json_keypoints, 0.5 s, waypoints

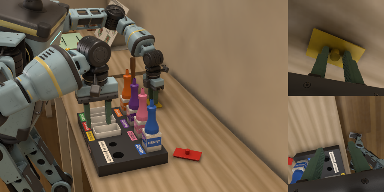R 349 -433 292, 0 0 -100, -94 -35 0, 45. L 501 250 24, 0 1 -100, 54 -84 -1, 27. Base. Camera 509 -1392 829, -3 90 -43, 100 3 -1
{"right": {"points": [349.2, -433.4, 412.4, 379.9, -421.9, 292.4, 318.8, -444.8, 292.3]}, "left": {"points": [500.2, 248.9, 144.3, 513.5, 230.1, 24.1, 487.8, 270.0, 24.4]}, "base": [0.0, 0.0, 0.000]}

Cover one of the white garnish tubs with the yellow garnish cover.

{"right": {"points": [349.2, -433.4, 412.3, 379.8, -421.9, 292.3, 318.8, -444.8, 292.3]}, "left": {"points": [500.3, 248.8, 160.7, 509.0, 237.0, 40.6, 492.2, 263.0, 40.8]}}
